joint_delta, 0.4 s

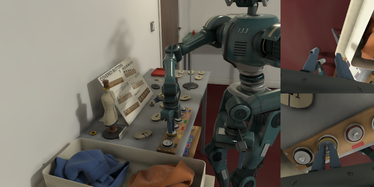R joints 76 -5 -101 58 -97 75 -62, 487 72 49, 0 0 -100, -80 -60 0, 11. L joints 83 74 -100 98 -94 74 -106, 421 417 102, -1 -1 -100, 76 -65 0, 40. Torso joints 479. Base. Camera 876 932 661, -26 -88 -40, -95 31 -8

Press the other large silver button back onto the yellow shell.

R495498498493498496497510 B500500500
